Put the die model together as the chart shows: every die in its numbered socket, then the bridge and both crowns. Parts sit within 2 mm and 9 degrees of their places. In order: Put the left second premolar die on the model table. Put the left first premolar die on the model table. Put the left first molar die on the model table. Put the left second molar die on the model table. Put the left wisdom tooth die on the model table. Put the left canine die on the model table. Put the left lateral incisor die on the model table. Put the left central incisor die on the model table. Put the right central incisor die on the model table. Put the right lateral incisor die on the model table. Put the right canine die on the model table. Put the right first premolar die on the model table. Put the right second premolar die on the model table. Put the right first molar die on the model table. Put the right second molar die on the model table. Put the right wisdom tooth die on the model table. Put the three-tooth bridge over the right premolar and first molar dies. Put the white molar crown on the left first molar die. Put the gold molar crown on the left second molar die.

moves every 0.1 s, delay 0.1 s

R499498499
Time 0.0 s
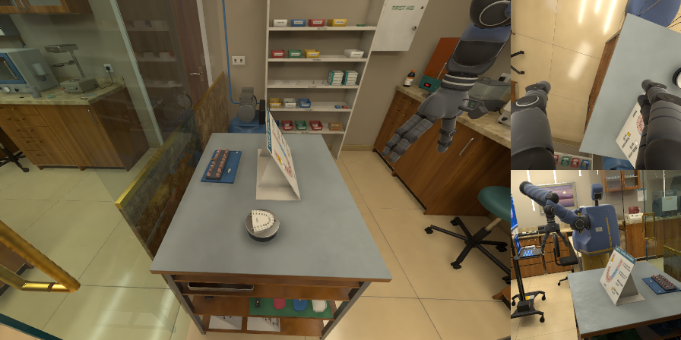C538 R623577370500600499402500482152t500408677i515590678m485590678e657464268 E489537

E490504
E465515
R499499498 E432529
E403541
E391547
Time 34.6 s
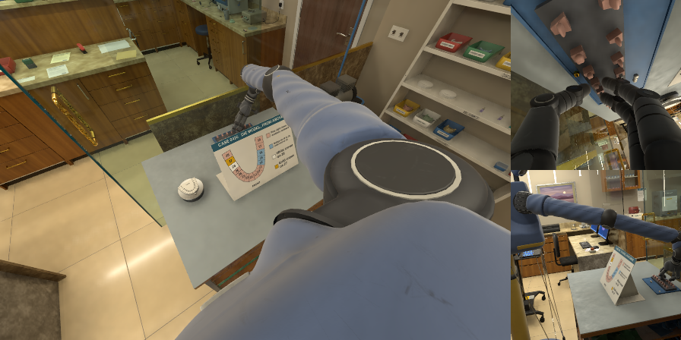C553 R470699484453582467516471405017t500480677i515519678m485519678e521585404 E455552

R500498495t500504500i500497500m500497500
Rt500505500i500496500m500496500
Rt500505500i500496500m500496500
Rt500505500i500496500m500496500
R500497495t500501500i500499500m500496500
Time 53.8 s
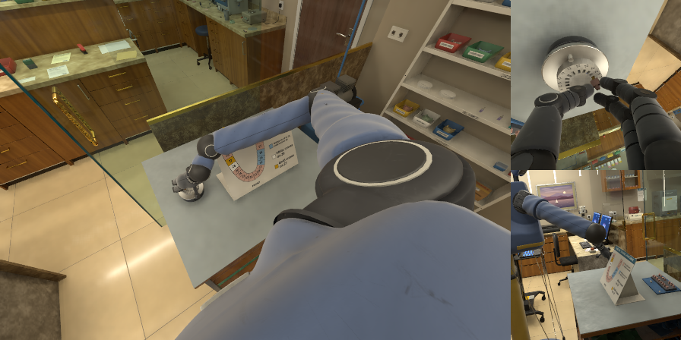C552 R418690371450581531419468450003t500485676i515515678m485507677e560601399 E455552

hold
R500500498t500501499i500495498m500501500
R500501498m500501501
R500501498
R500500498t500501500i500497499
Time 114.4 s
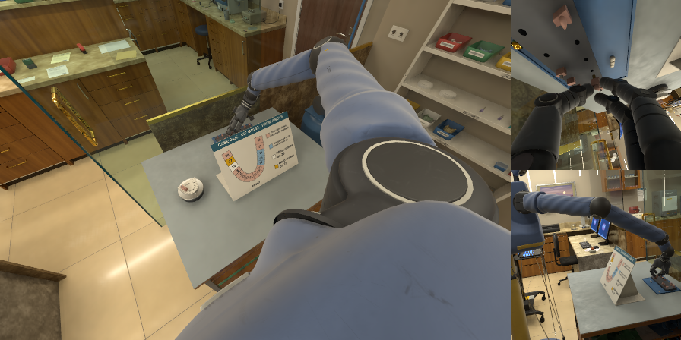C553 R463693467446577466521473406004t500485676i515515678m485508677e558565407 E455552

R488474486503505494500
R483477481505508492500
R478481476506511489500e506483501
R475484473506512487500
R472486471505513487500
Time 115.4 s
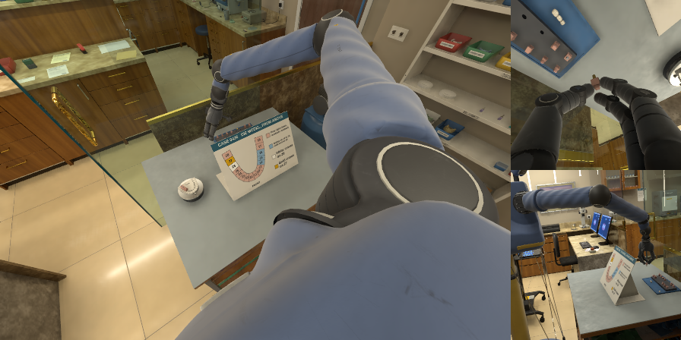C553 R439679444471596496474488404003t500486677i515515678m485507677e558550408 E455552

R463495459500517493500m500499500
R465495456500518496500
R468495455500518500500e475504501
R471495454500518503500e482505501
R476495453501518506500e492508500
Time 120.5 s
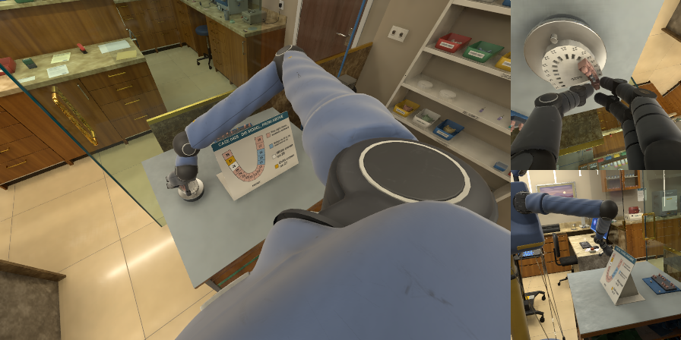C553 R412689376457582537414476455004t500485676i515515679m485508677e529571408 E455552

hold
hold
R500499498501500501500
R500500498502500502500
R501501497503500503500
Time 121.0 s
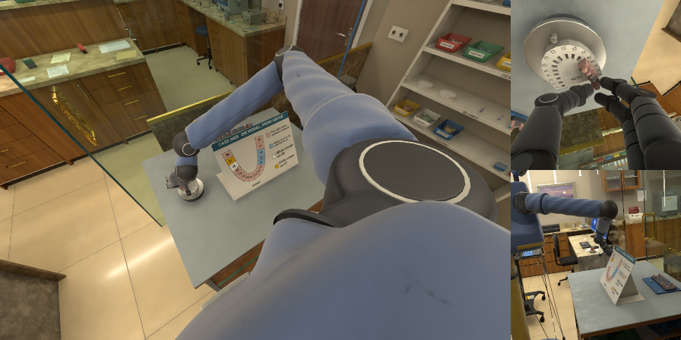C553 R412689376457582538414476455004t500485676i515515679m485508677e529572408 E455552

R502501497503500503500
R502501497503500503500
R501501497503500503500
R500500498502500503500
R500499498t500502499i500496499
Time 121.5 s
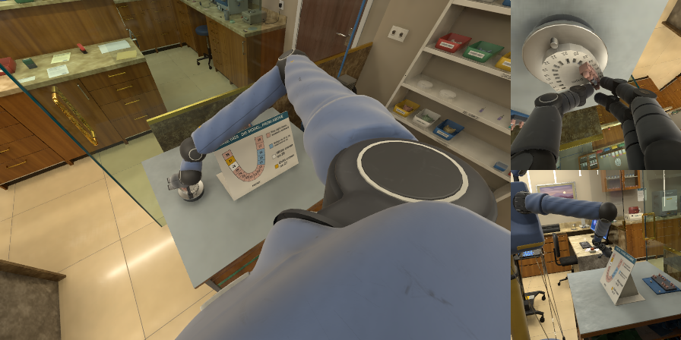C553 R412691376453578542415473454004t500485676i515515679m485508677e533575407 E455552

R500499498t500501500i500499500
Rt500499500i500501500m500501500
Rt500498500i500502500m500503500
Rt500496500i500504500m500504500
Rt500495500i500505500m500505500
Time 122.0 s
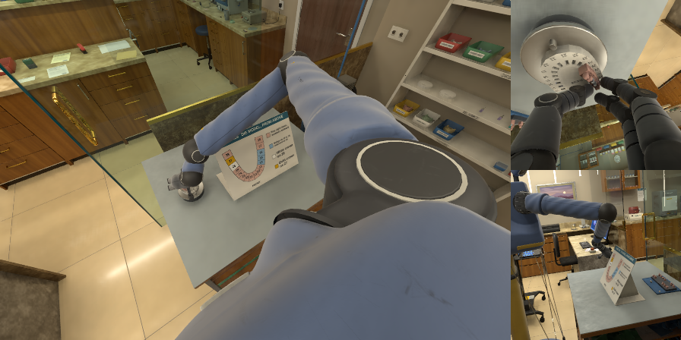C552 R412691376452577542416473454006t500484676i515517679m485509677e533575407 E455552

Rt500494500i500503499m500508500
Rt500494501i500500499m500507501
Rt500494501
hold
hold
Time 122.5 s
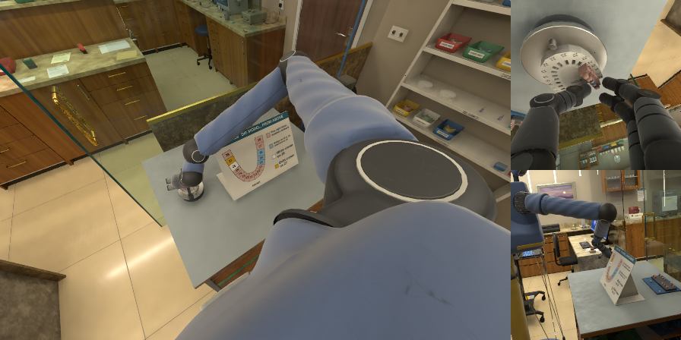C552 R412691376452577542416473454017t500480676i515520678m485518678e533575408 E455552

R500495499m500501500
R500490499t500495502
R500482499t500499501
R500475500500499500500t500503500e504485501
R500472507499497498500
R501474514497495495500
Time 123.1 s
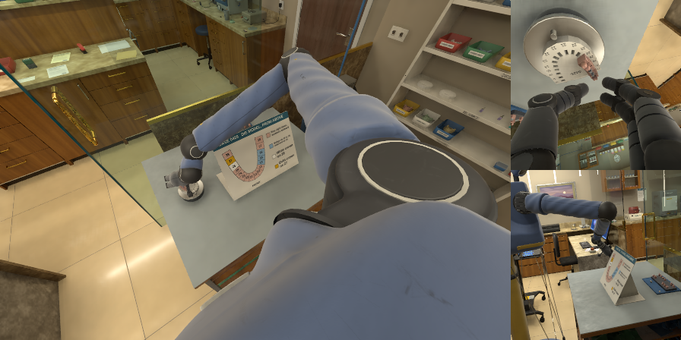C553 R412685376452577542416472453020t500477677i515520678m485519678e534572408 E455552

R502480524495491492500
R503485531493488490500
R503489534493486489500e521476503
R503492535494485489500e512478501
R502495535494485489500
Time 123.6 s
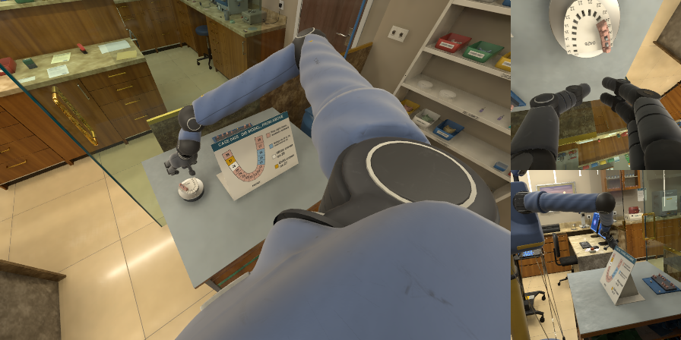C553 R414676389457586527422479442018t500479677i515520678m485519678e543559409 E455552

R502497535495485489500
R503499536496485489500
R505500536497484489500
R507500537498484490500
R509501537499484491500e484489501
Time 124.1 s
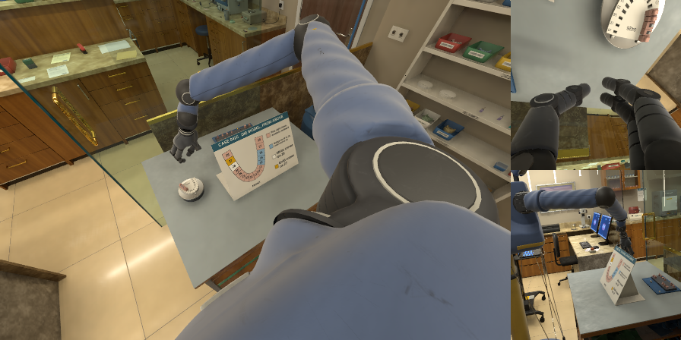C553 R416676409471595507440487421018t500479677i515520678m485519678e541552410 E455552

R513502537499483491500
R516501536500482492500
R520502536501482493500
R522502536502482494500
R525501535502482495500e493493499
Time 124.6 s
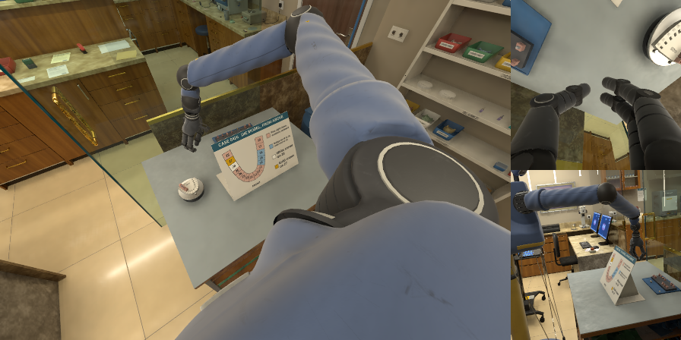C553 R424678427483598498463492407018t500479677i515520678m485519678e537548410 E455552

R527502532502482495500e495493500
R529502531502481496500e498496500
R530501531501481497500e501495501
R533504529501481498500e503499500
R533501529501481499500e505499500
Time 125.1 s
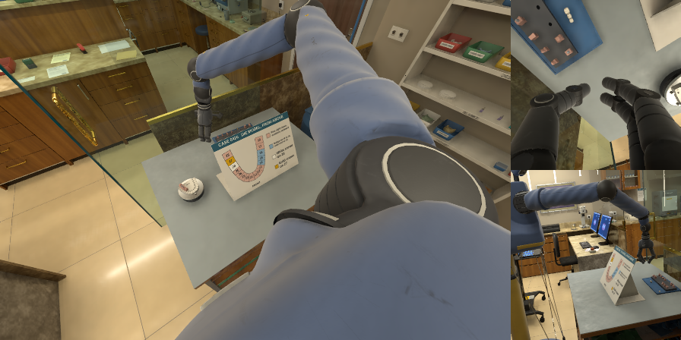C553 R439680445490599495497495400018t500479677i515520678m485519678e537544409 E455552

R535502528501481499500e511508501
R535501527501481500500e511509500
R537503525501481500500e510506500
R535501524501481499500e507508501
R536502524501481499500e507512501
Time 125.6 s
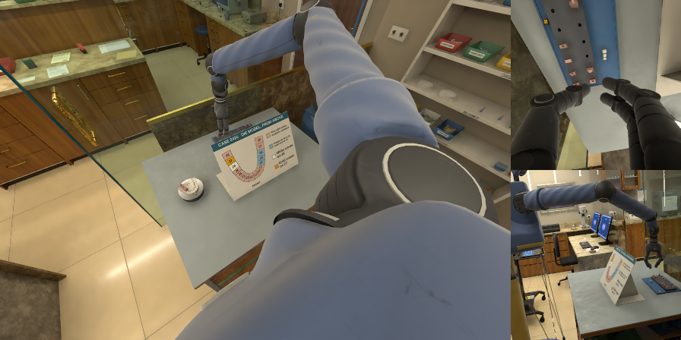C553 R459682461493600493534496406018t500479677i515520678m485519678e545545409 E455552

R536503524501481499500e503509500
R538504524501481499500e504512501
R535503523502481499500e503512500
R534504522502482499500
R532504520503484498500e499509500
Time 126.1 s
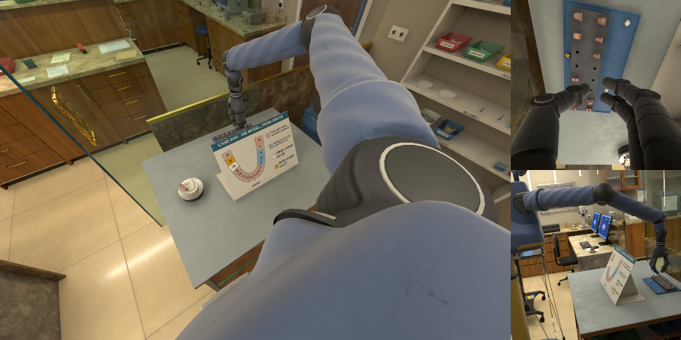C553 R476684473496600492562496421018t500479677i515520678m485519678e549548409 E455552

R529504518503486498500e500513500
R526505516503487499500
R523505514503488499500
R520504512503490499500
R518506510503493499500e499512500
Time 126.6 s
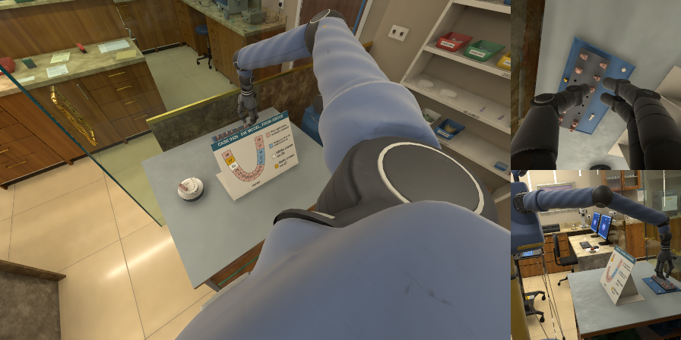C553 R490687483500600496580498440018t500479677i515520678m485519678e552550408 E455552

R516506509503495500500e501516501
R513507506e498516501
R509507504501499500500e494513501
R505507501
R502503500
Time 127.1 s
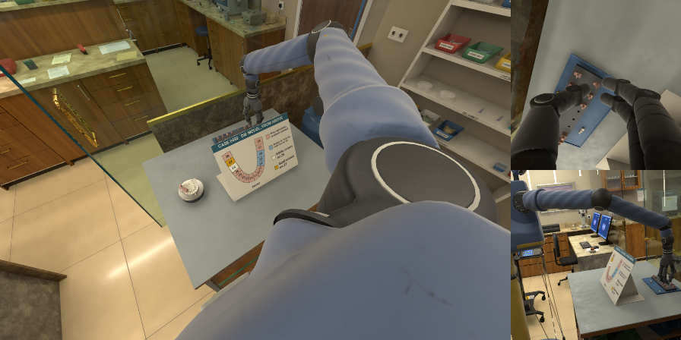C553 R498693488500600498585499447018t500479677i515520678m485519678e554556408 E455552

hold
hold
hold
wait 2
R499500498
R499502498
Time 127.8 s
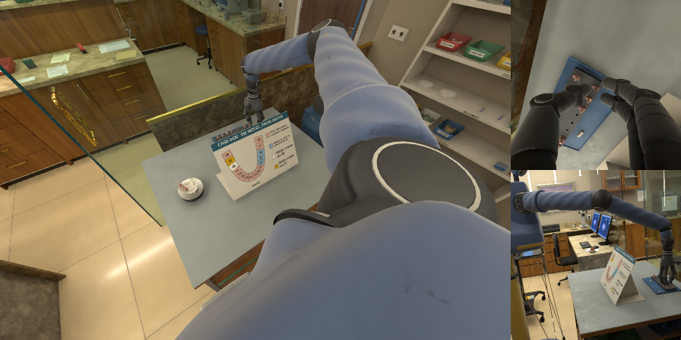C553 R499693488500600499585499447018t500479677i515520678m485519678e554555408 E455552

R500506498
R500508498500499500500
R500509498
R500508498
R500506497
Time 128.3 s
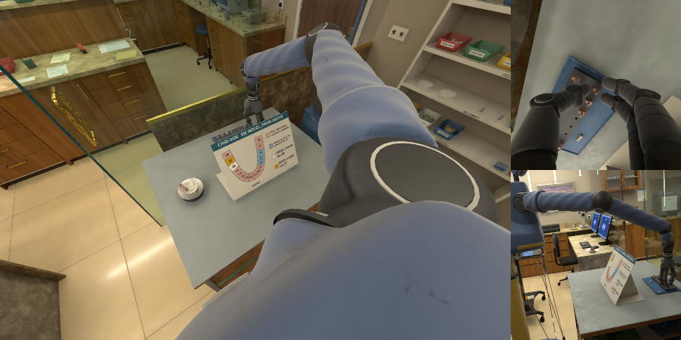C553 R498697488500600498585499448018t500479677i515520678m485519678e552558408 E455552

R500503498
R500501498
R500500498
hold
Rt500505500i500496500m500497500
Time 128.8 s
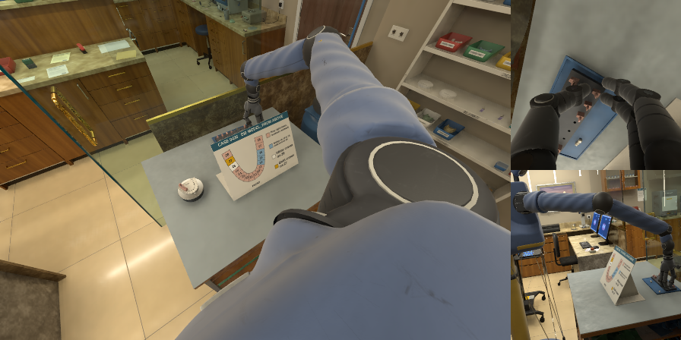C553 R498700488500600499585499448018t500479677i515520678m485519678e552559408 E455552

Ri500495500m500496500
Rt500505500i500495500m500496500
Rt500505500i500495500m500496500
Rt500501500i500495500m500501500
R500499498500500499500i500495500
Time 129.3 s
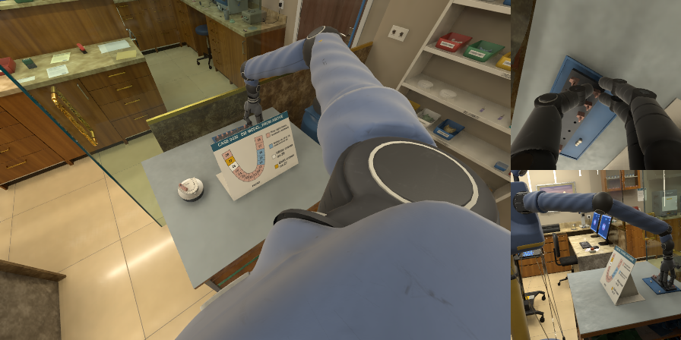C553 R498700488500600499585499448008t500484677i515514678m485516678e552559408 E455552

Ri500495500
Rt500502500i500499500m500499500
Rt500505498i500499499m500496499
R501499498t500506498i500498499m500495499
Ri500498499
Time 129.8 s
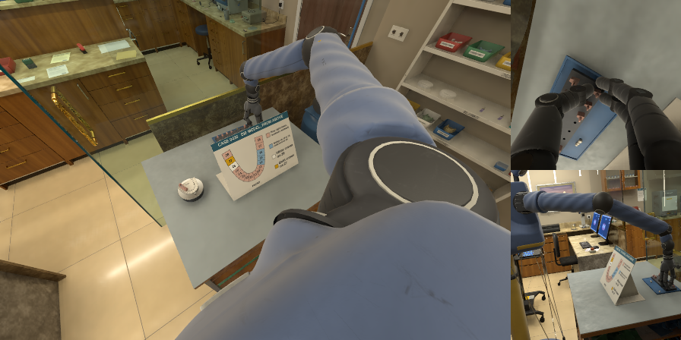C553 R498700488501600499585498448004t500486676i515509678m485517678e551559408 E455552

Rm500495498
hold
hold
R500497498
R500496498
R500493498
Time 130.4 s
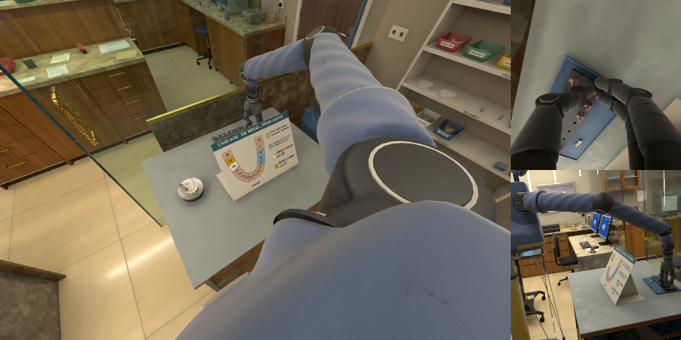C553 R498700488501600499585498448003t500487676i515508677m485516678e551559408 E455552

R500490498
R500486498
R500482498
R498478496
R495476494500501500500
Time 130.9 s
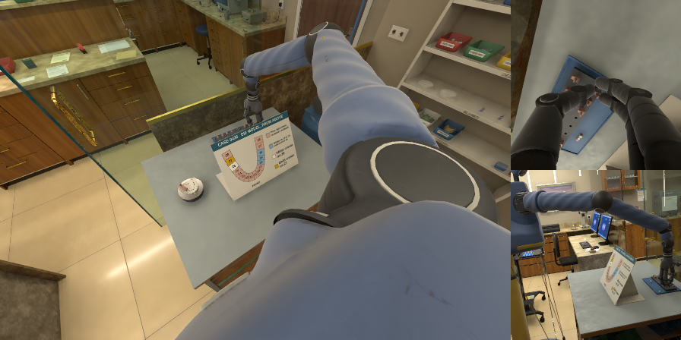C553 R498694488501600499585498448003t500487676i515508677m485517678e554555408 E455552

R487476488500502500500
R481479482500503500500
R471482474499505500500
R465484469499507500500e489496502
R460486465500508500500e487496503
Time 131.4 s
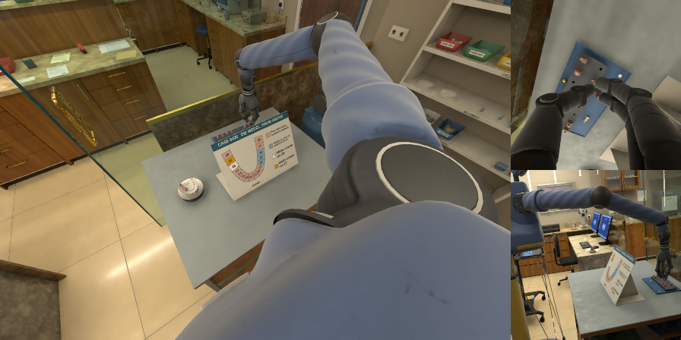C553 R490684481501600499583499444003t500487676i515508677m485517678e556551408 E455552

R459489464500509500500e485498502
R457491462499509500500
R458494462499508500500
R457494463499508500500
R458496462499509500500
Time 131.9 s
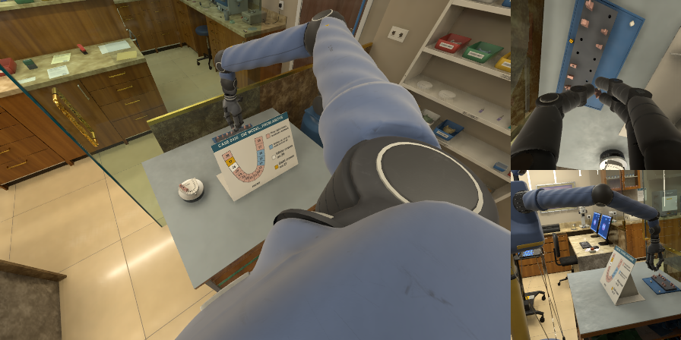C553 R468681464501600499573499432003t500487676i515508677m485517678e551550409 E455552

R458496461500509500500
R459496460500508501500e477503502
R460495459499508501500e475501501
R462495458499509500500
R465495457500509500500
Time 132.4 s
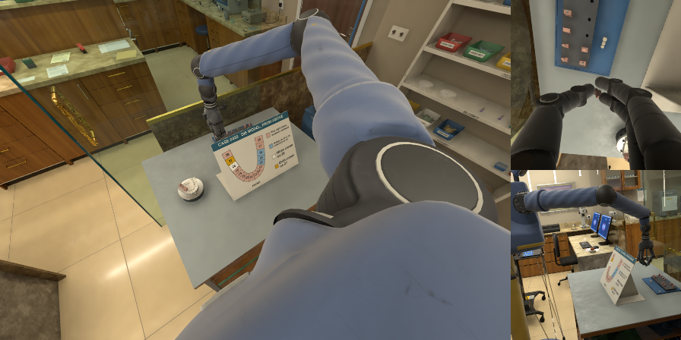C553 R447679444500600499561499421003t500487676i515508677m485517678e540550409 E455552

R468498454500508500500
R470496452499508501500
R473496452499508500500e479505499
R478496451499508500500e481502499
R482496452500507500500
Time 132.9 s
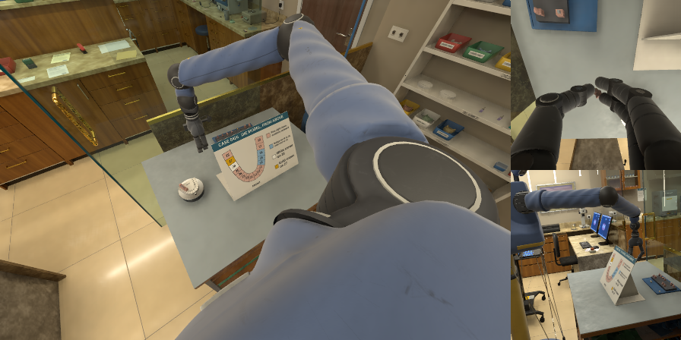C553 R430678421500600499548499412003t500487676i515508677m485517678e530552409 E455552

R488497452500507500500
R492498451499507500500
R496497451499508500500
R498497452499507500500
R499499455499506500500
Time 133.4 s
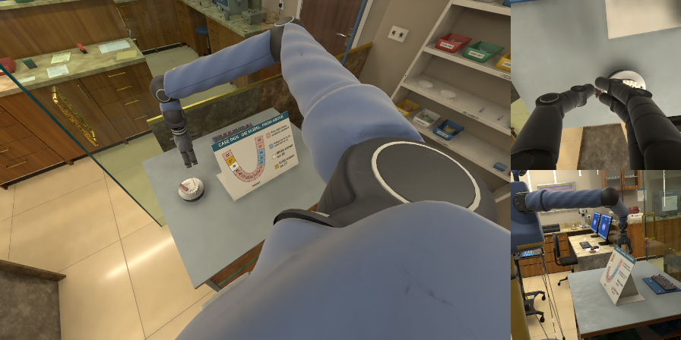C553 R424677396500600499536499407003t500487676i515508677m485517678e525554409 E455552

R499501458499506500500e493506499
R499502463500505500500e492504499
R500503468500504500500
R500505473499503500500
R500507478499502500500
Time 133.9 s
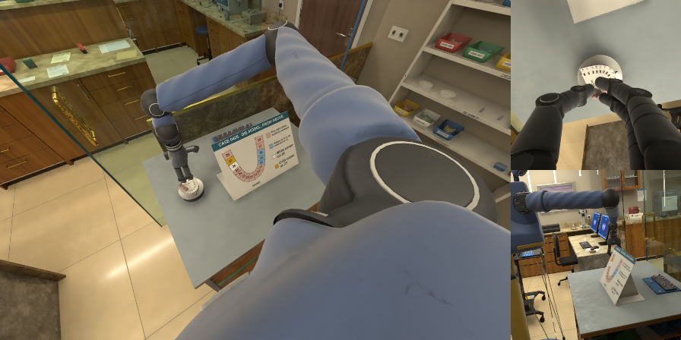C553 R424678375499600499526499403003t500487676i515508677m485517678e520557408 E455552

R500508484
R500509489
R500507494
R500504497
R500501498
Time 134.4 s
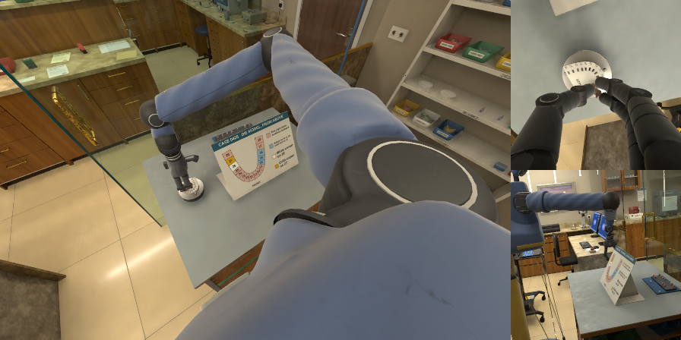C553 R423682369499600498525499403003t500487676i515508677m485517678e518560408 E455552

Rt500503499m500494498
hold
hold
hold
R501500499
R502501499501499502500
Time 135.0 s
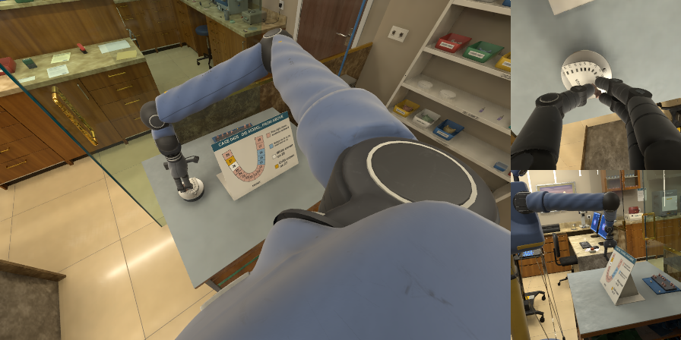C553 R423683369499600498525499403003t500487676i515508677m485516678e518561408 E455552

R503503499501498504500
R504505499502498505500
R504505499502498505500
R502505498501498504500
R501504499501498503500
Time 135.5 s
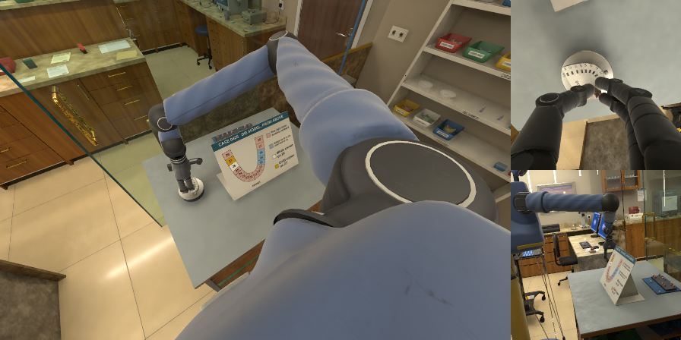C553 R425686369493600500527502404003t500487676i515508677m485516678e523563408 E455552

R500504499
R500503498
R500502498
hold
hold
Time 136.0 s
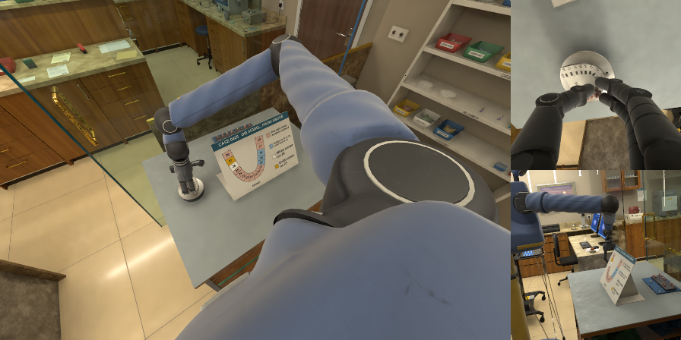C553 R425688369491600501529504404003t500487676i515508677m485516678e525564408 E455552

hold
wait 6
R500500498
R499500498499501500500
R499501498499502500500
R499501499499502500500
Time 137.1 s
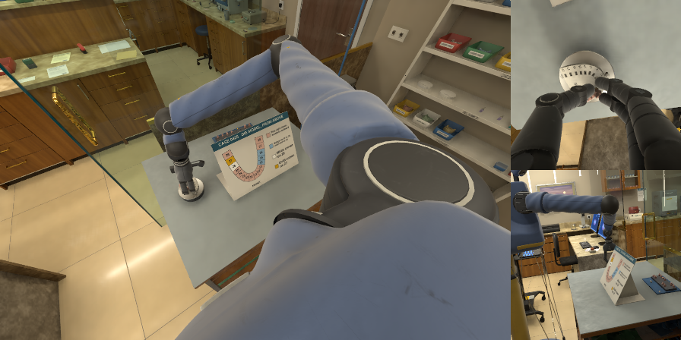C553 R424689369491600500528503404003t500487676i515508677m485516678e525565408 E455552

R499502498
R499502498
R499502498
R499501499
hold
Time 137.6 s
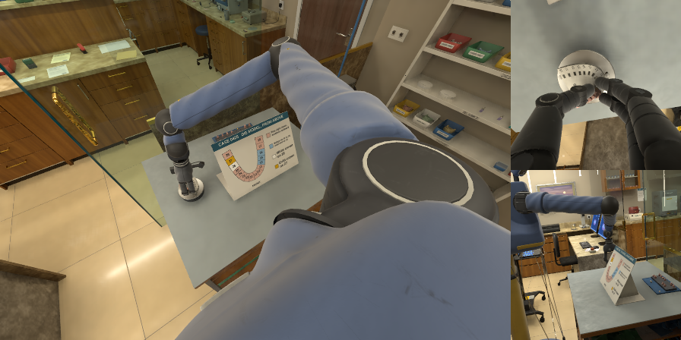C553 R424690369491600500527502404003t500487676i515508677m485516678e525566408 E455552

hold
hold
hold
hold
R500499498500500499500
R500499499500500498500
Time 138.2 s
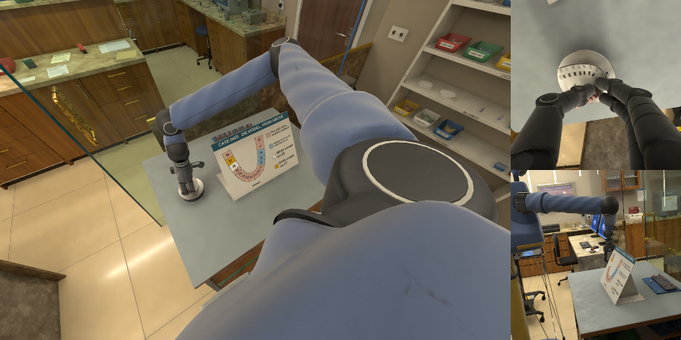C553 R424690369491600500527502404003t500487676i515508677m485516678e524566408 E455552

R499500499499500497500
R499500499499500496500e488496499
R499500499499500495500e485498498
R498500499500500496500
R499500498500500497500
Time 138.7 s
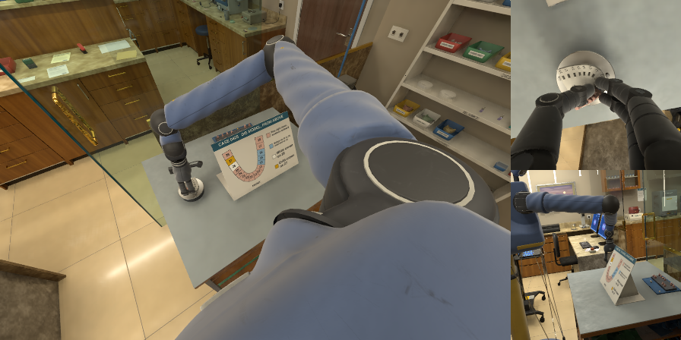C553 R424691369496600498527499404003t500487676i515508677m485516678e519565408 E455552

R500500498t500502499m500495498
Rt500501500m500498500
Rt500499500i500501500m500501500
Rt500498500i500503500m500503500
Rt500497500i500504500m500504500
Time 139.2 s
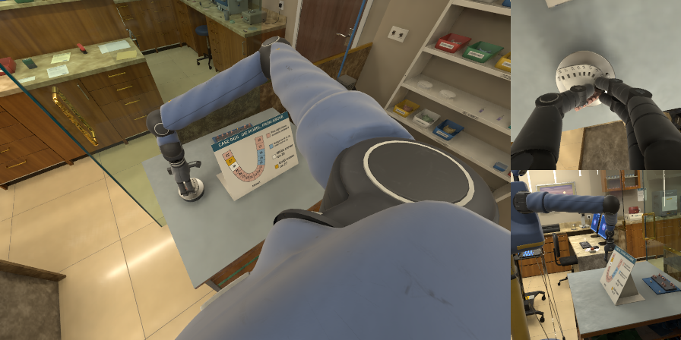C553 R424692369499600498527498404004t500486677i515508677m485517678e517566407 E455552

Rt500496500i500505500m500504500
Rt500496500i500508501
Rt500497500i500507501m500499500
Rt500498500
Ri500503500
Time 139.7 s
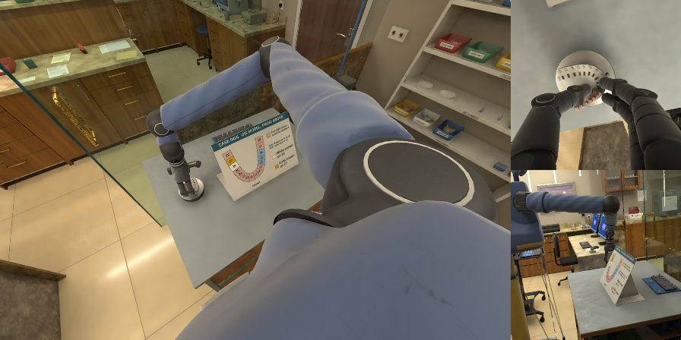C553 R424692369499600498527498404015t500481677i515516678m485521678e517566407 E455552

hold
Ri500501500
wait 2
R500494499
R500489499
R500481499
R501476500
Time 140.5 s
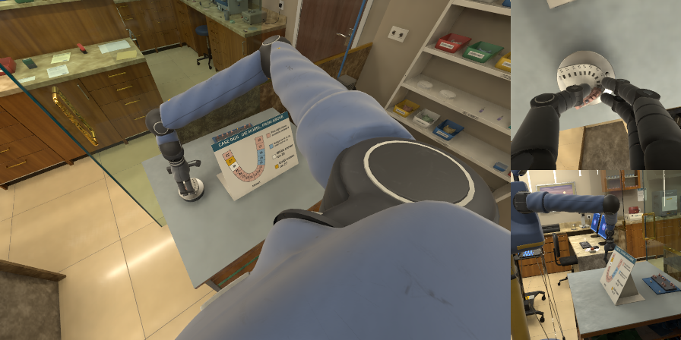C553 R424690369499600498527498404017t500480677i515519678m485519678e517565407 E455552

R501475505500499499500
R501477511499498498500e503481502
R500481521499496497500e495472501
R501485531499494495500e493471500
R502490540499492493500e487469499
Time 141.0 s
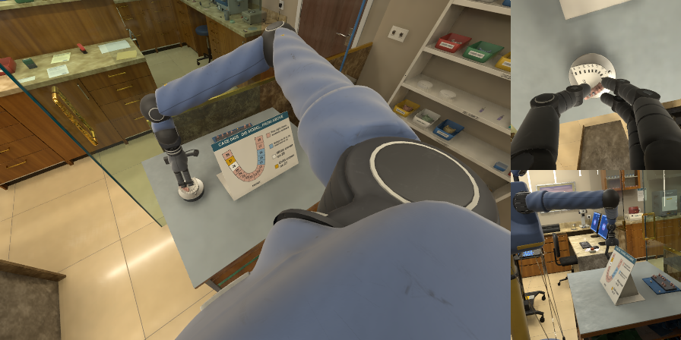C553 R424678376502600497531497405017t500480677i515519678m485519678e517552408 E455552

R503495547500490492500e482473497
R502498552500489492500e479481496
R504501554500489492500e480492496
R505503555501489492500e477496495
R508505554502489492500
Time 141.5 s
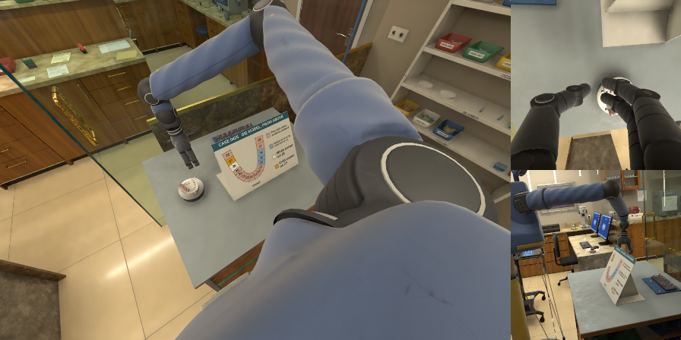C553 R426677403516599496547489412017t500480677i515519678m485519678e508543406 E455552

R510504554502488492500
R512503553502488492500
R514504552503489491500
R516505551504489491500
R518505548504489492500e474505492
